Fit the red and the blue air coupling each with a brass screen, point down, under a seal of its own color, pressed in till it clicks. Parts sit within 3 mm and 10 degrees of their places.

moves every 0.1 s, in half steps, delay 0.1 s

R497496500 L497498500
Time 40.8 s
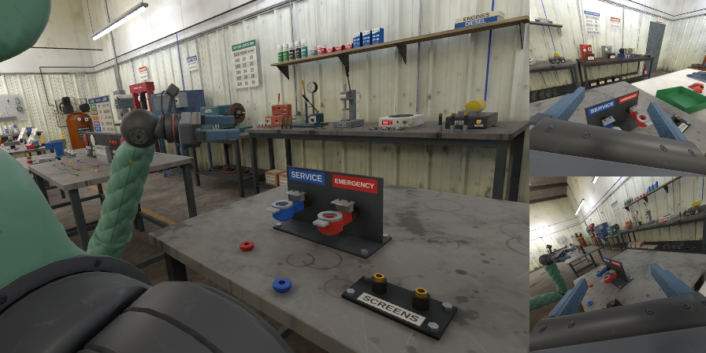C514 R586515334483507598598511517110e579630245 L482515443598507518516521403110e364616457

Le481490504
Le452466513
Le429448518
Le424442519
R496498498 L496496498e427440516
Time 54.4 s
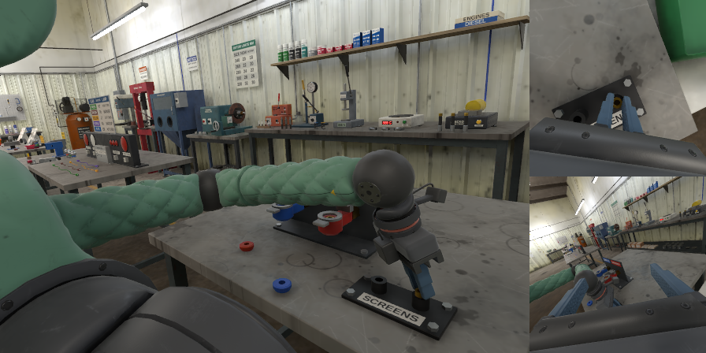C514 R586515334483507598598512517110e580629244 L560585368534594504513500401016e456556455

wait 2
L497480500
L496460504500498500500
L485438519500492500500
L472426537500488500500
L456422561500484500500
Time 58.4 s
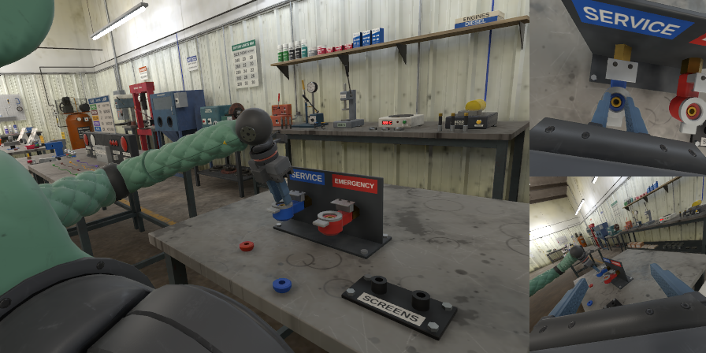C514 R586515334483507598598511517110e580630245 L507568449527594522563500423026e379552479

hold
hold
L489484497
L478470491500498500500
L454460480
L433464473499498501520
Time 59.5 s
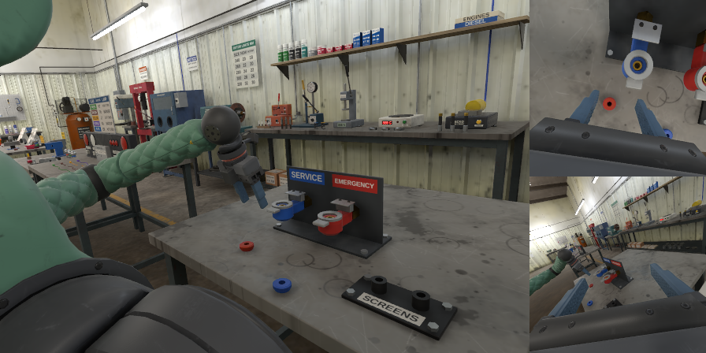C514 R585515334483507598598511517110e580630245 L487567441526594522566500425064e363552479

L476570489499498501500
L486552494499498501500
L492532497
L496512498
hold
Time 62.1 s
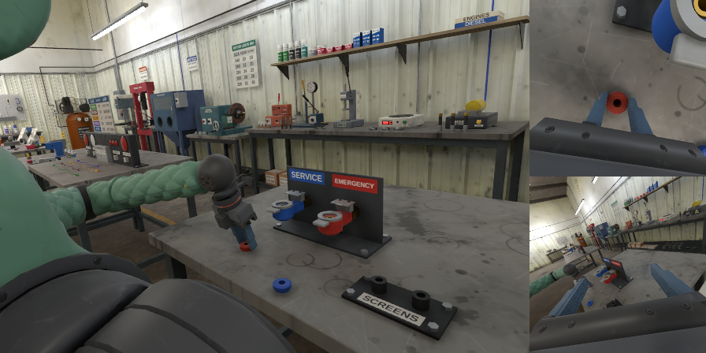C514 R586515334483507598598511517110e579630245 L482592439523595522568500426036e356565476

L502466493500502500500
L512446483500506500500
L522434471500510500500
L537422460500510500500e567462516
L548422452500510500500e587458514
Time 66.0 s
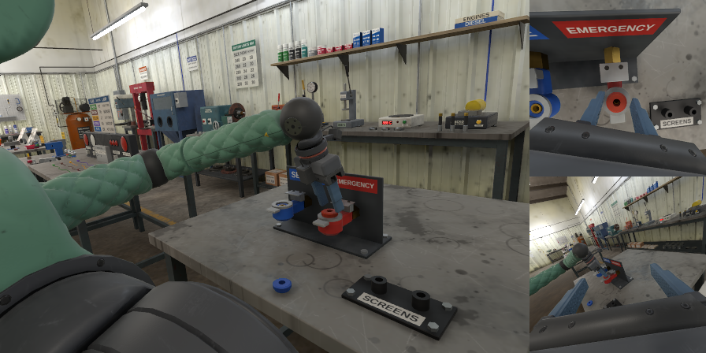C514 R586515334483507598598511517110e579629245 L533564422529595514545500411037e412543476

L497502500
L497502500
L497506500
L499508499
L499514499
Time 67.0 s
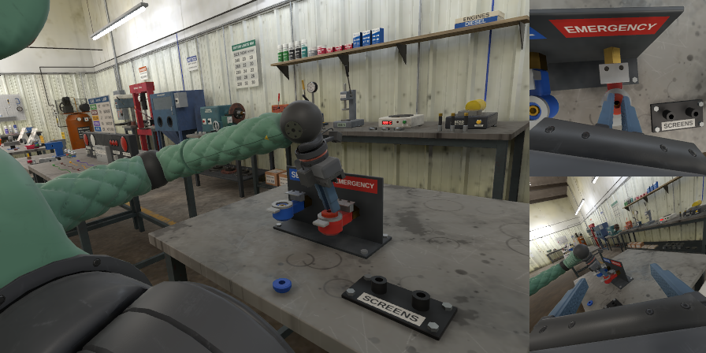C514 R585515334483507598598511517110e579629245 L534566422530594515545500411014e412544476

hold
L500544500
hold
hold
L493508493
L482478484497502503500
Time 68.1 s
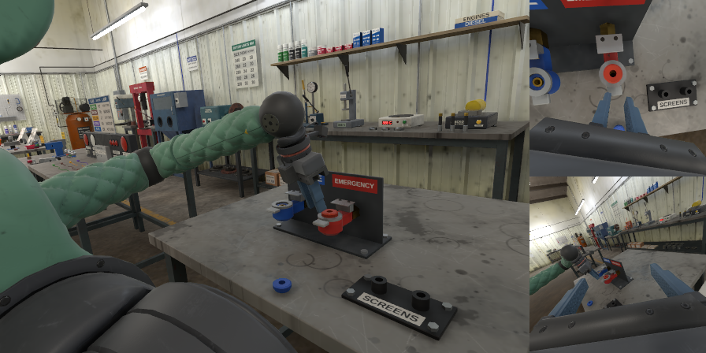C514 R585514334483507598598511517110e580629245 L520562409530595513541500409046e408542477

L430554431499506501518e481528504
Re497504500 L437560439
L441562443500504500500
L450566453499506501500
L464552468
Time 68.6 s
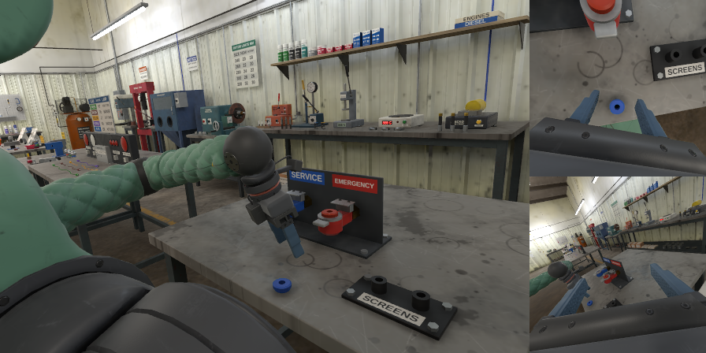C514 R586515334483507598598512517110e579630245 L505576395530595512538500407064e405549477

L478542480
L488526490500502500500
L493512496
hold
hold
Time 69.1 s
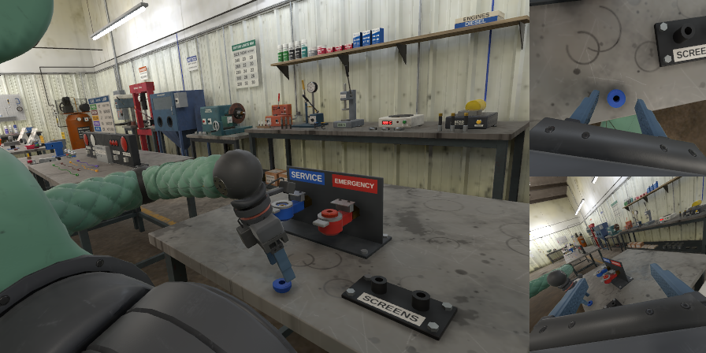C514 R586515334483507598598512517110e579629245 L502584391530595511536500407064e403555477

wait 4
L499514499
L501530499
L501534499500502500500
L500524500
L497516500
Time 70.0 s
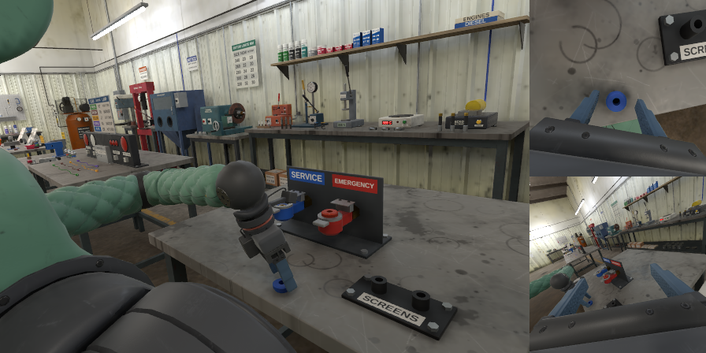C514 R586515334483507598598512517110e579629244 L502590391530595511535500406064e403559477

L496510498500500500460
L497502500500500500460
L499498499500498500460
L499498499500498500460
L499498499500500500463
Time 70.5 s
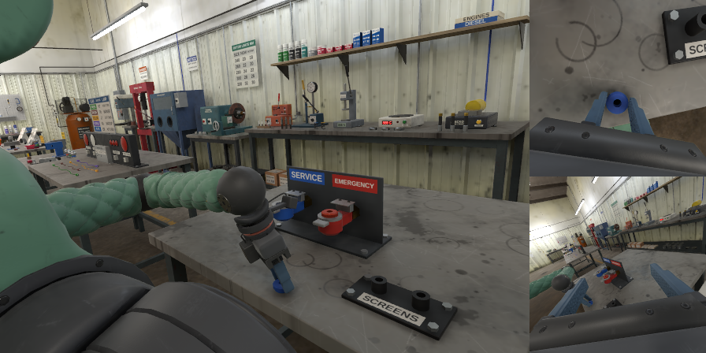C514 R586515334483507598598511517110e579629244 L502592391529595511536500407037e402560477

L497498500
hold
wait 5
L497482503500498500500e503484500
L497462508500494500500
L501438527501492499500
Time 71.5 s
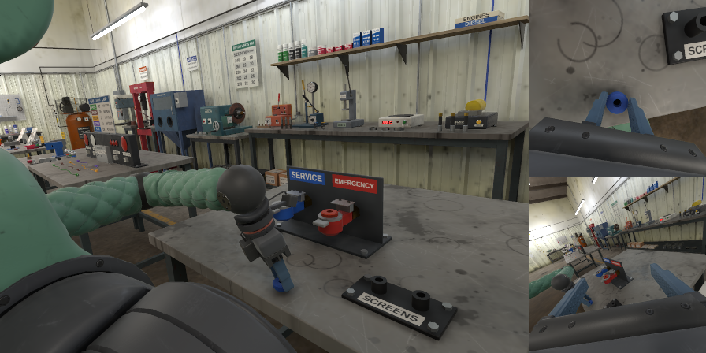C514 R586515334483507598598511517110e579629245 L502589392529595511537500407037e402557477

L501426548500490500500
L504422571500486500500
L503424585500484500500
L503430593500484500500
L504434598501486499500
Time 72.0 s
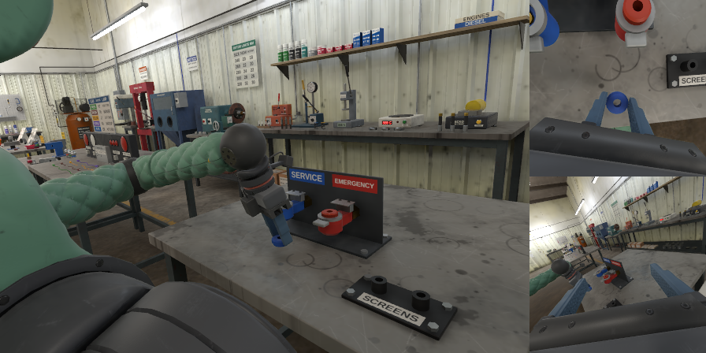C514 R586515334483507598598511517110e579629245 L503572408528595514546499411037e396549479

L507442603501486499500
L505450605500486500500
L505460608500484500500e467484503
L505472605501484499500e470488501
L504492592503488500500e476496501
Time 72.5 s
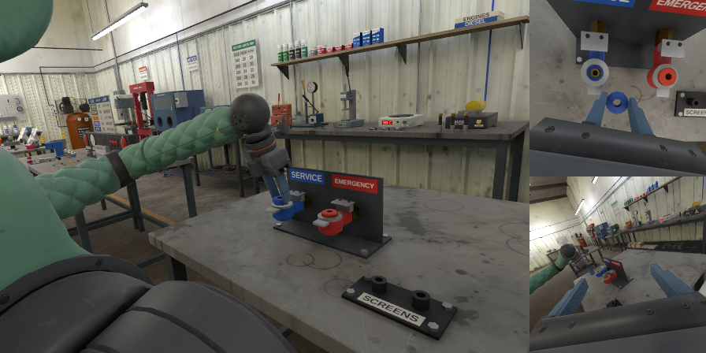C514 R586515334483507598598512517110e579629245 L506560435526595517558499418037e384542480

L502510572503490500500
L501518548
L499518525500496500500
L498510510
hold
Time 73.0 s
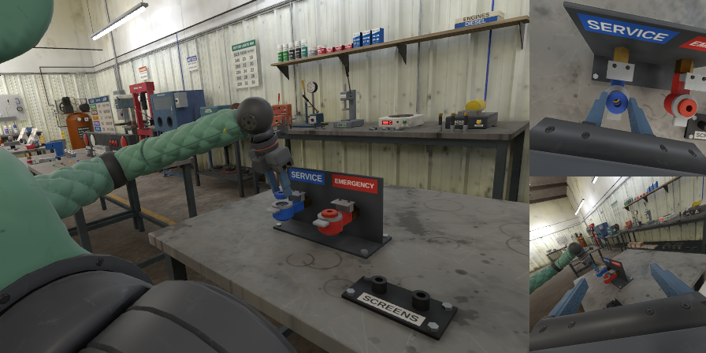C514 R586515334483507598598511517110e579629245 L507563449524595520563500422037e379543480

hold
L497498497
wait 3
L499510499
L499524499
L499524499
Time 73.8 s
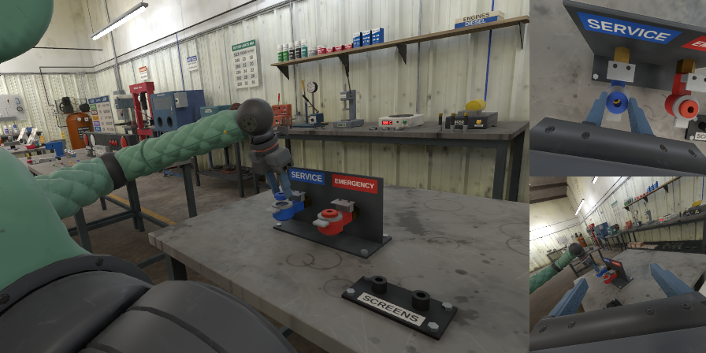C514 R586515334483507598598511517110e579629245 L507564449524595520563500422037e379544480

L497514500501500499510
L497504500
hold
hold
hold
hold
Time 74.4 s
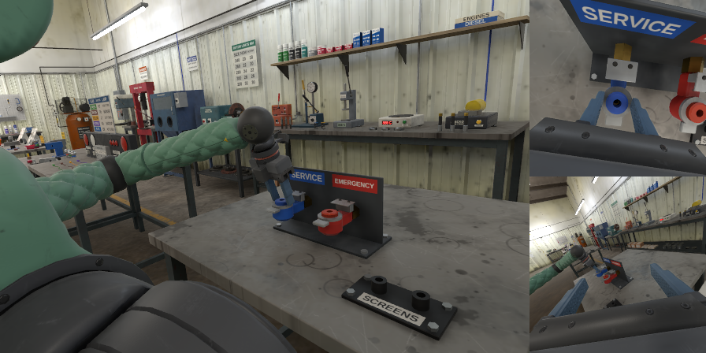C514 R586515334483507598598511517110e579629245 L507568449524595520563500422047e379546480

L500486500
L501476501
L501476501
L500484503499498499468
hold
L499498501500500500500
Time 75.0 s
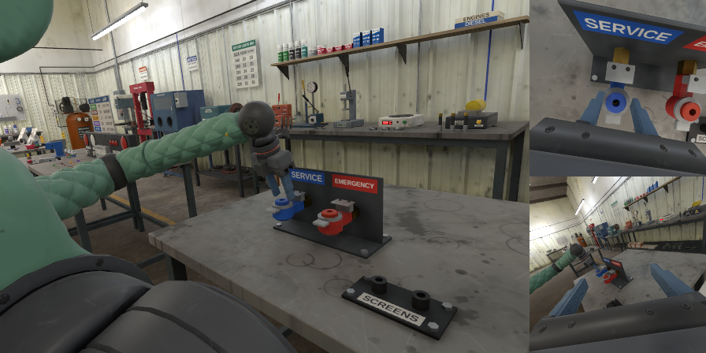C514 R586515334483507598598512517110e579629245 L508564450525595520563500423047e380544480

hold
L499502499
L499504499
L497510500
L497514500
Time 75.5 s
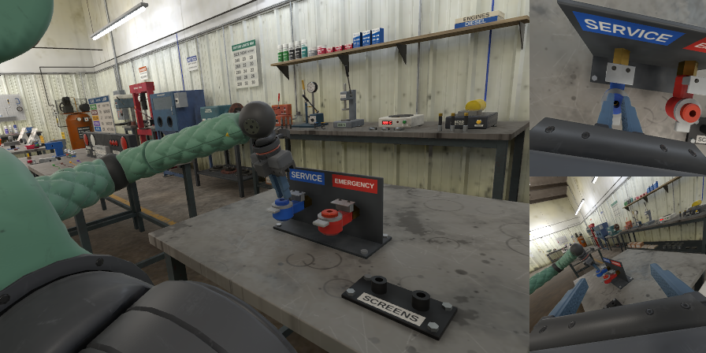C514 R586515334483507598598511517110e579629245 L508565450524595520563500423015e380544480

L497520500
L499528501
L499534501
L499540501
L499542501
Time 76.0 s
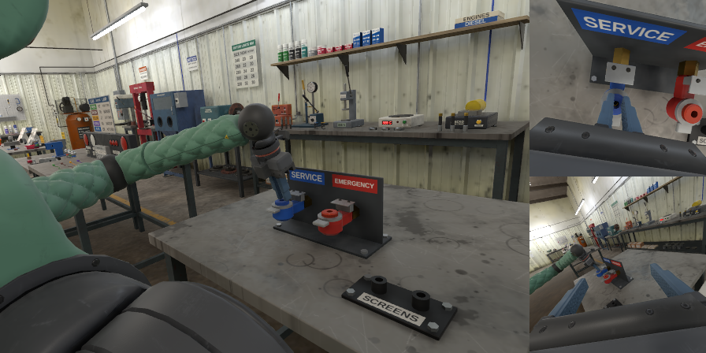C514 R585515334483507598598511517110e579629245 L508566450525594521563500423015e379545480

L499544501
hold
hold
L497508500
L496474498
L489442494
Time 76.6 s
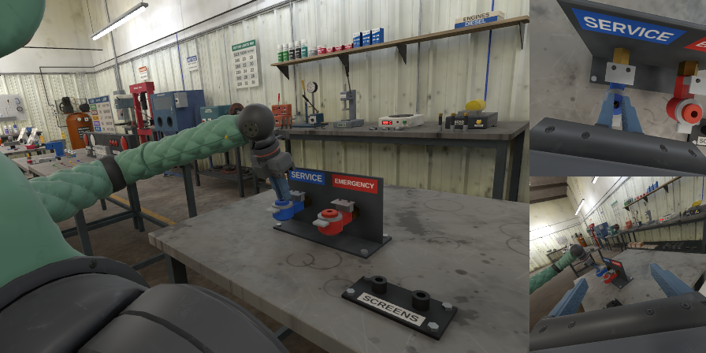C514 R586515334483507598598512517110e579630245 L508566450525595521563500423015e380546480

L483418485500500500540
L474414478500500500540
L471422475500500500540e499458499
L471434478500500500540
L475448482500500500528
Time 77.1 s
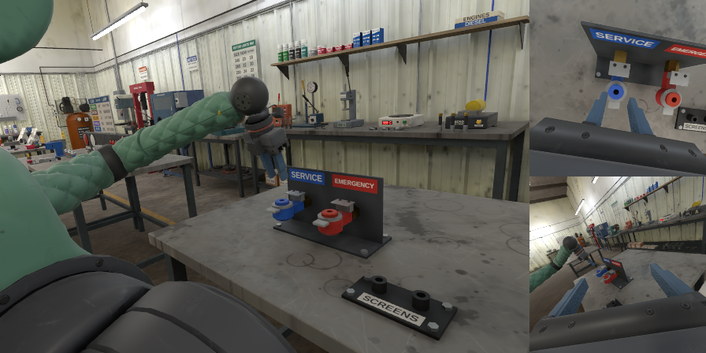C514 R585515334483507598598511517110e579629245 L504549447524595520563500423047e379536480

L481464485e496474498
L485476490e494470497
L492486494
hold
hold
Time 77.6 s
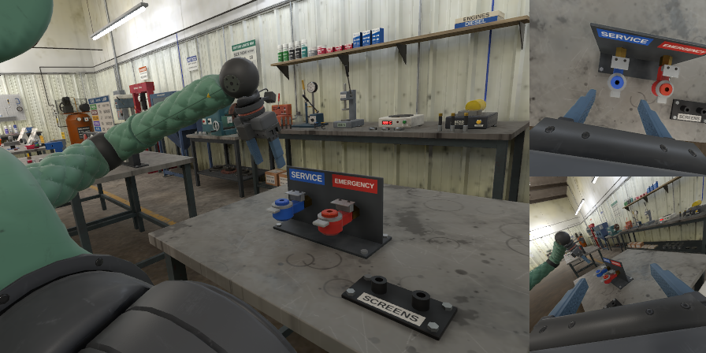C514 R586515334483507598598511517110e579629245 L500541443524595520563500423075e377529479

hold
L496498498
hold
hold
hold
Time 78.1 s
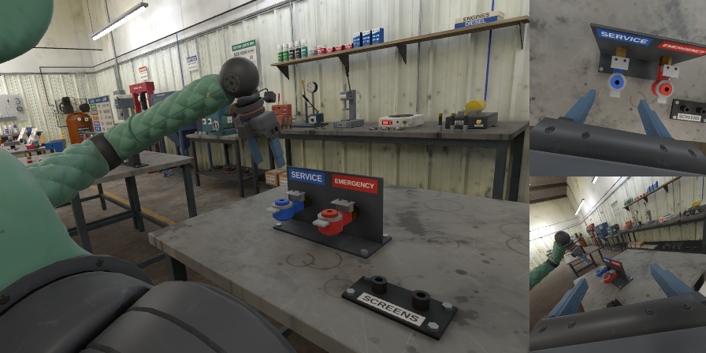C514 R586515334483507598598511517110e579629245 L500541443524595520563500423075e377529479

hold
hold
hold
hold
hold
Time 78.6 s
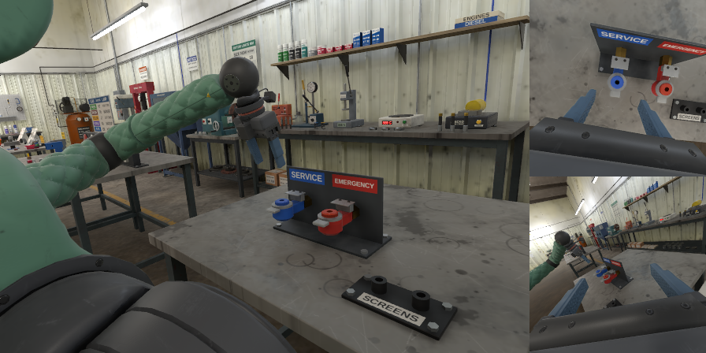C514 R586515334483507598598511517110e579629245 L500541443524595520563500423075e377529479

hold
hold
hold
hold
hold
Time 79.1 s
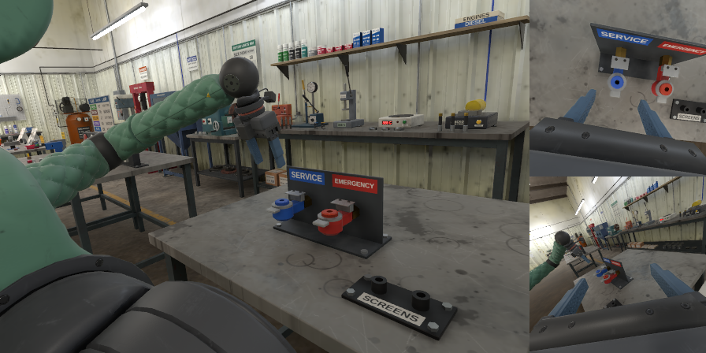C514 R586515334483507598598511517110e579629245 L500541443524595520563500423075e377529479

done
